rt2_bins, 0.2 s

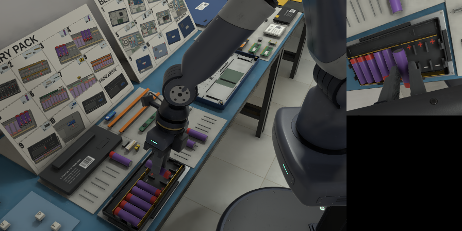R 486 85 61, 23 14 -96, -53 -81 -24, 17. Camera 464 591 687, -2 -74 -68, -100 4 -1

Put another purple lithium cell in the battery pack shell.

0 133 134 123 128 128 128 255
